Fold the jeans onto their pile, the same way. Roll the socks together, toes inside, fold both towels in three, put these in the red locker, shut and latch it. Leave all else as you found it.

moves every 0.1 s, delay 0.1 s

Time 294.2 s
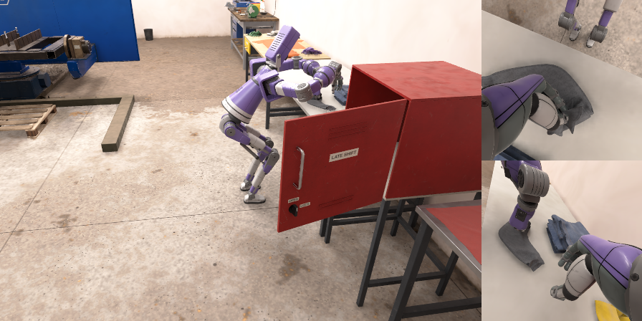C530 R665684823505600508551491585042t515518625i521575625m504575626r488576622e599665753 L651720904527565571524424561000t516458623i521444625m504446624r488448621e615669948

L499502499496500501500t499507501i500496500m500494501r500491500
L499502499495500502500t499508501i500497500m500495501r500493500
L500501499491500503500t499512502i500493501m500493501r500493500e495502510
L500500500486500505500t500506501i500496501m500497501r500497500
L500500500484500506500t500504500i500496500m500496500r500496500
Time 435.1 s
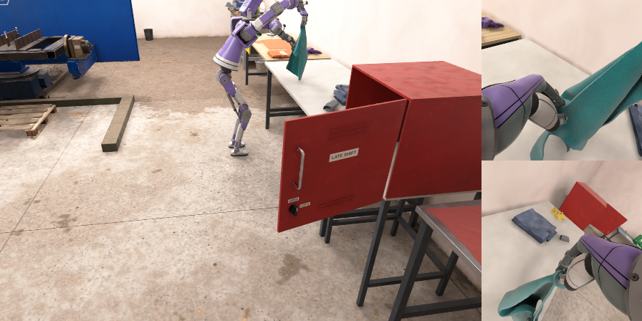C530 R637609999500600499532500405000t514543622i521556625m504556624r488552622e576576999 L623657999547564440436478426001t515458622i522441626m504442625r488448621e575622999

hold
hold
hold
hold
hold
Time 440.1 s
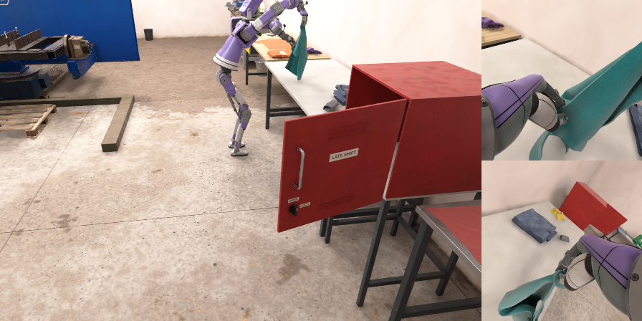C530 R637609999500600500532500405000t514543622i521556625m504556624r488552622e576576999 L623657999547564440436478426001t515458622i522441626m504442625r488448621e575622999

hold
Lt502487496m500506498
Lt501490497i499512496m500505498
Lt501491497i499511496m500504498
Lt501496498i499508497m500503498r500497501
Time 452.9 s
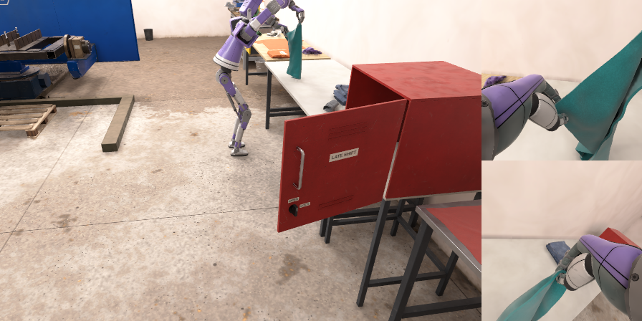C530 R631603999520598496580482442000t515543622i521557625m504555624r488552622e567572998 L607638999540584463419514443001t516459623i521442625m503443625r487447622e559608999

R494495506498485495500e504512484 L497474523511506498500
R494495506498485495500e504512485 L499473522511506499500
R494495505498485496500e501509485 L501471522511506499500
R494496505498485497500e501510486 L502472522511506498500
R494495506498485496500e503512487 L503471521511506498500
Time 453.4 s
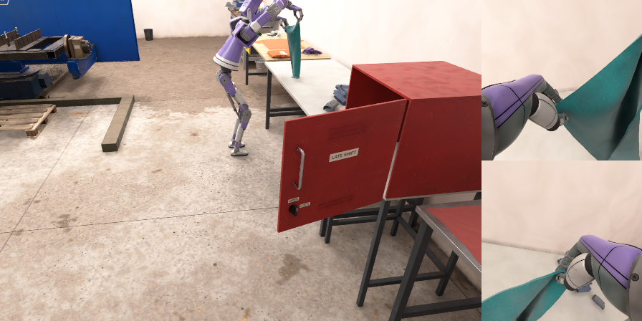C530 R628601999528596499590473467000t515543622i521557625m504555624r488552622e568577990 L606624999539589476413526458001t516459623i521442625m503443625r487447622e549601999

R494496506498486496500e505515488 L504472519511506498500r500501500
R494495505498486496500e504514488 L505472517511506498500
R494496505498485496500 L506473516511506498500
R494495506498485495500 L507473514511506498500
R494495506498485495500e500511488 L507474513511506498500
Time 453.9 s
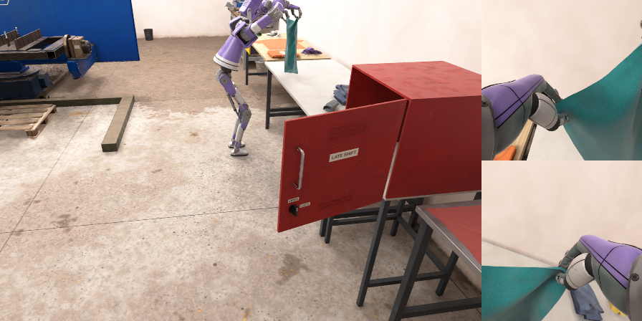C530 R625598999536593503593465494000t515543622i521557625m504555624r488552622e569584983 L608609999540591490411536474001t516459623i521442625m503443625r487448622e543596999

R494495505498485496500e503515489 L508474511511506498500
R495496505498485496500 L509474511511506498500i499511496
R496497504498488497500 L509479508509505499500
R496497503499491498500 L506485505506503499500
L503493502503502499500
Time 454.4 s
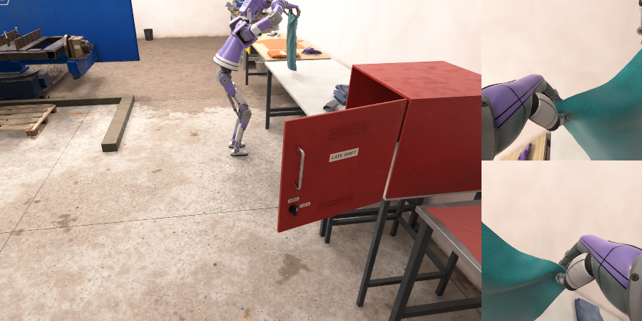C530 R622596999541591509589458518000t515543622i521557625m504555624r488552622e569589979 L613597999542591502410542490001t516458623i520442625m503443625r487448622e542593999

R500500500500499499500
hold
R500500500500500500500
hold
hold
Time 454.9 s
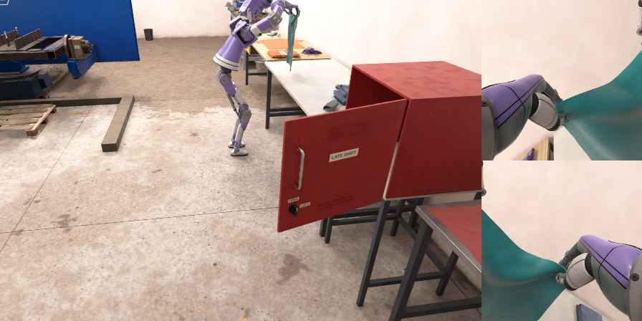C530 R622596999542590510588457520000t515543622i521557625m504555624r488552622e569589978 L613596999542590503410543492001t516458623i520442625m503443625r487448622e542593999

hold
hold
hold
hold
hold
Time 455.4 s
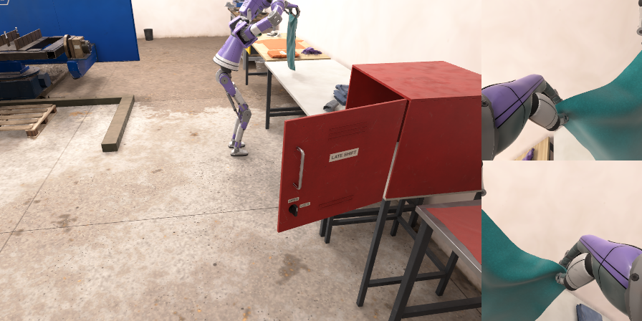C530 R622595999541590510588457520000t515543622i521557625m504555624r488552622e569589978 L613596999542590503410543492001t516458623i520442625m503443625r487448622e542593999

hold
hold
hold
hold
hold
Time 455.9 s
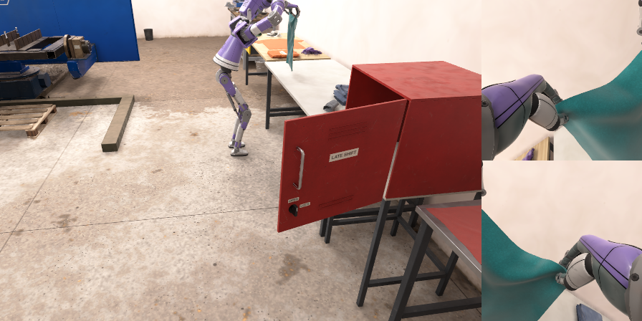C530 R622595999541590510588457520000t515543622i521557625m504555624r488552622e569589978 L613596999542590503410543492001t516458623i520442625m503443625r487448622e542593999

hold
hold
hold
hold
hold
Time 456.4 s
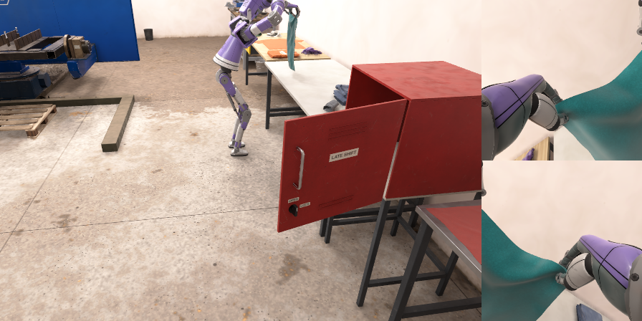C530 R622595999541590510588457520000t515543622i521557625m504555624r488552622e569589978 L613596999542590503410543492001t516458623i520442625m503443625r487448622e542593999

hold
hold
hold
hold
hold
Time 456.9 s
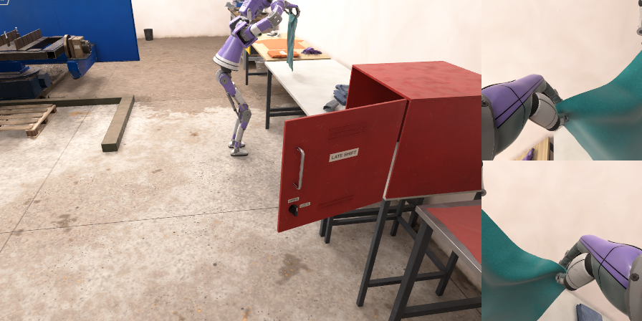C530 R622595999541590510588457520000t515543622i521557625m504555624r488552622e569589978 L613596999542590503410543492001t516458623i520442625m503443625r487448622e542593999

hold
hold
hold
hold
hold
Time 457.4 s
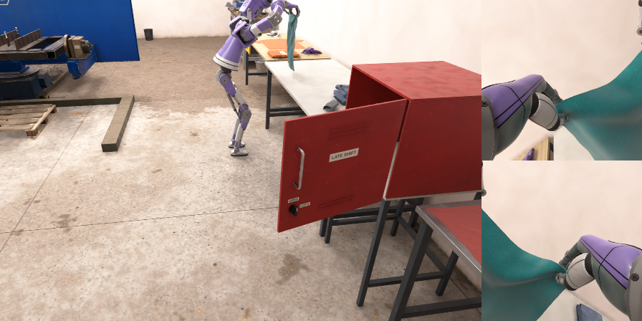C530 R622595999541590510588457520000t515543622i521557625m504555624r488552622e569589978 L613596999542590503410543492001t516458623i520442625m503443625r487448622e542593999

hold
hold
hold
hold
hold
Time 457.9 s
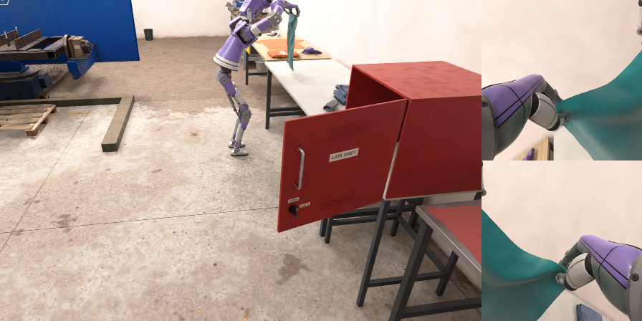C530 R622595999541590510588457520000t515543622i521557625m504555624r488552622e569589978 L613596999542590503410543492001t516458623i520442625m503443625r487448622e542593999

R491502498499501503500 L490501500500499503500e496494499
R481504496498502507500 L480503499499498507500
R471506493498503510500 L471506498499497509500
R466509492498503511500 L466510497499496511500
R465512492497504512500 L465512497499496513500
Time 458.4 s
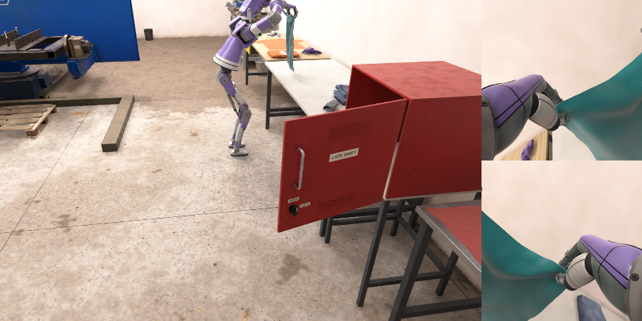C530 R613598999532594507593467518000t515543622i521557625m504555624r488552622e567587978 L604598999533594504406533489001t516458623i520442625m503443625r487448622e539590999

R467514493497504513500e494493499 L467514496499496513500
R465517495497502513500e494495498 L466518495498498513500e495495500
R465520495498500513500e495499496 L465520494498499513500e494497503
R468523495498500513500 L468523495498500513500
R474526495498500512500 L474526496498500512500
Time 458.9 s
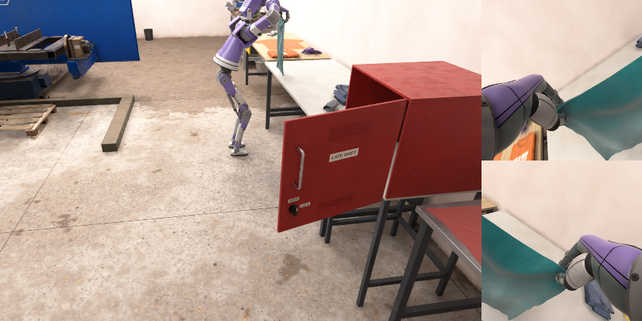C530 R593607999510599502598489516000t515543622i521557625m504555623r488552622e565586976 L584607999511599502402511484001t516459623i520442625m503444625r487448622e537589999

R486529497498500510500 L486530498499500510500m501505498
R496531500499500507500 L496532499499500507500i500511496
R500536500499500505500 L500536499499500505500
R500538500499500504500 L501538500499500504500
R500541500499500504500e506515496 L500541501499500504500e502517507
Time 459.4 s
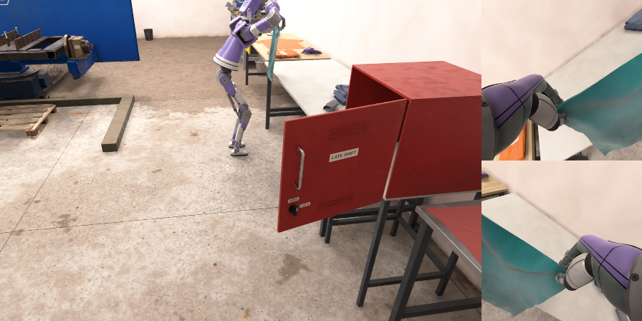C530 R587624999496600499599504516000t515543622i521557625m504555623r488552622e568593974 L578625999497600499401497484001t517459623i520443625m504444625r487448622e539596999

R500542500500500503500e505515496 L500541500499500503500e502517506
R500541500500500503500e506516497 L500540500500500503500e504517505
R501541500500500503500 L501541500500500503500e506520504
R504539501500500503500 L504539501499500503500e505521504
R506539501499500503500 L506539501499501503500e505520504
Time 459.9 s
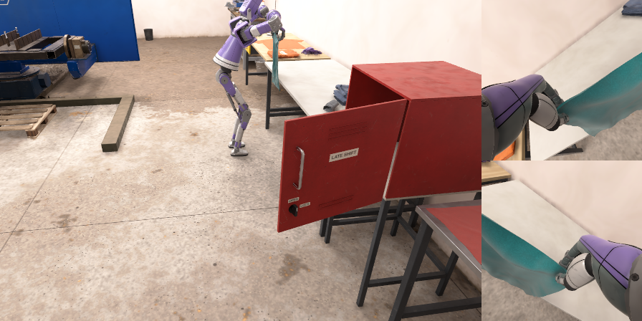C530 R588647999490600499598510515000t515543622i521557625m504555623r488552622e571601973 L578647999491600499402491484001t517459623i520443625m504444625r487448622e541606999

R508538501499500502500e505510501 L509538501500500502500e505519502
R510538501500500502500e508519501 L511538502500500502500e506521501
R510529501 L510529502e503517502
R508522501500500501500 L508522501499500501500e502512500
R504511501 L504511500e501505500
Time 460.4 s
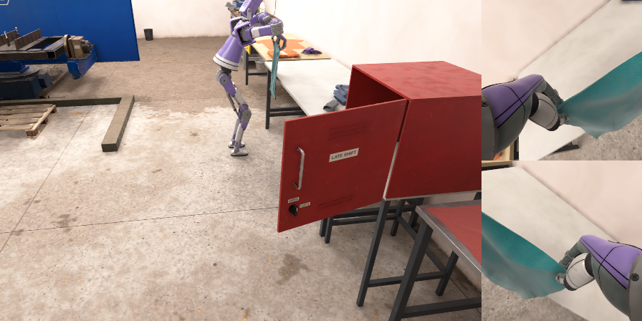C530 R592665999486599498598514515000t515543623i521557625m504555623r488552622e575610974 L583665999487599498402487484001t517459623i520443625m504444625r487448622e544615999

hold
R500499500500500500500
L500499500
hold
hold
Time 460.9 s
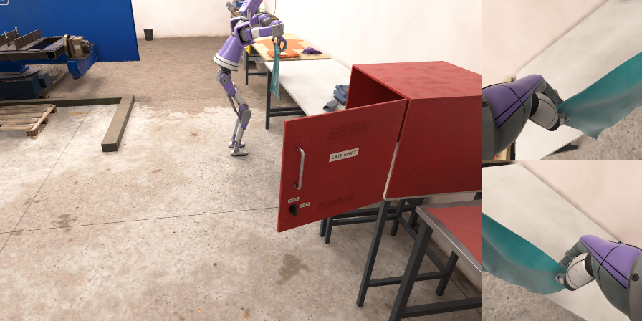C530 R593667999486599497598514516000t515543623i521557625m504555623r488552622e575610974 L584667999486599498402486484001t517459623i520443625m504444625r487448622e544616999

hold
hold
hold
hold
hold
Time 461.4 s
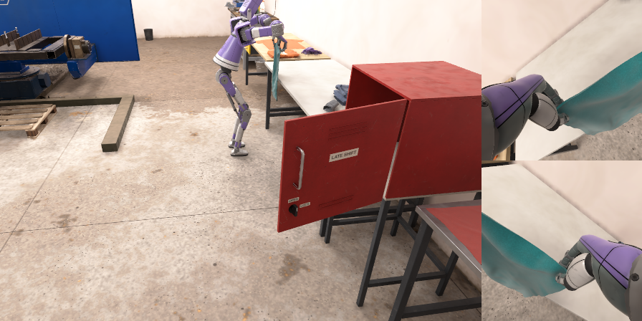C530 R593667999486599498598514516000t515543623i521557625m504555623r488552622e575610974 L584667999486599497402486484001t517459623i520443625m504444625r487448622e544616999

hold
hold
hold
hold
B501500500
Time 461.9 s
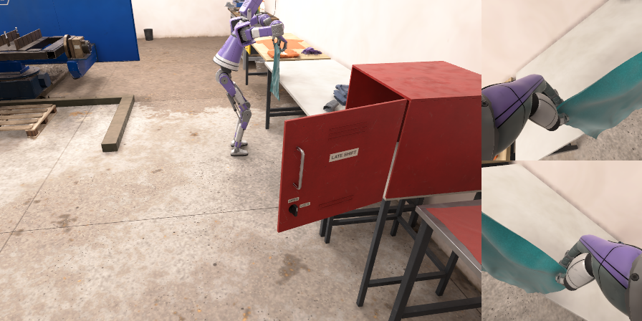C530 R593667999486599498598514516000t515543623i521557625m504555623r488552622e575610974 L584667999486599497402486484001t517459623i520443625m504444625r487448622e544616999

B509500500
B524500499
B540500498
L506502501500500501500 B549500498
L505502501 B549500499
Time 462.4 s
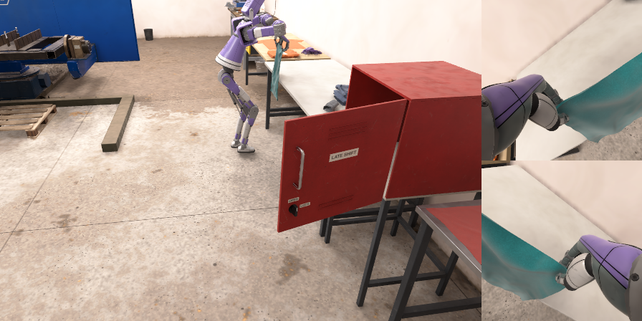C530 R604666999486599498598514515000t515543623i521557625m504555623r488552622e589610976 L595667999487599498402487485001t517459623i520443625m504444625r487448622e558616999

B542500499
B526500499
hold
hold
hold
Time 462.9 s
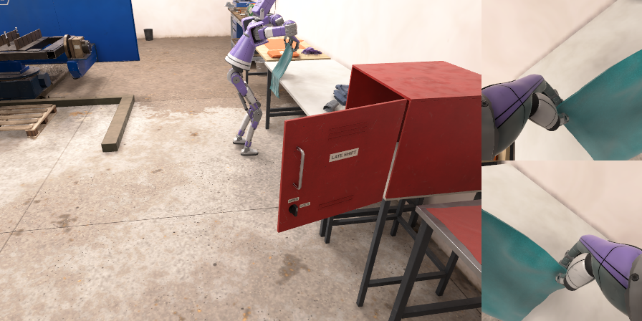C530 R620667999486599498598515515000t515543623i521557625m504555623r488552622e601610978 L611667999486599498402486485001t517459623i520443625m504444625r487448622e571616999

hold
hold
hold
hold
hold
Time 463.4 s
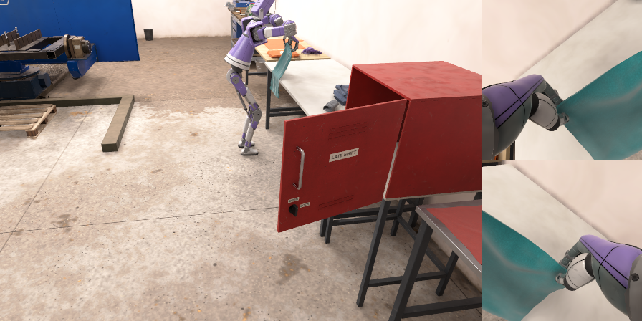C530 R619667999486599498598514515000t515543623i521557625m504555623r488552622e601610978 L610667999486599498402486485001t517459623i520443625m504444625r487448622e571616999

hold
hold
hold
hold
hold
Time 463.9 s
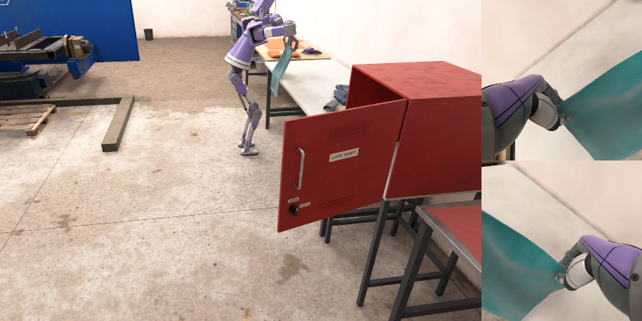C530 R619667999486599498598514515000t515543623i521557625m504555623r488552622e601610978 L610667999486599498402486485001t517459623i520443625m504444625r487448622e571616999

hold
hold
hold
R508504501 L507504501
R516509503 L516509503
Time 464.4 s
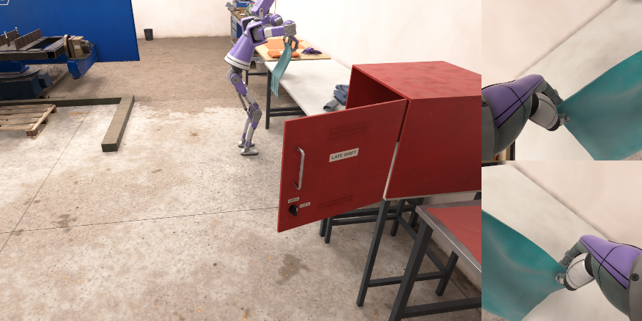C530 R619667999486599498598514515000t515543623i521557625m504555623r488552622e601611978 L610667999486599498402486485001t517459623i520443625m504444625r487448622e571616999

R524514505 L524514505i500511496
R529516505 L528516506
R531518505 L530518505
R531518506 L530518505
R530518506e508507510 L529518506e508507494
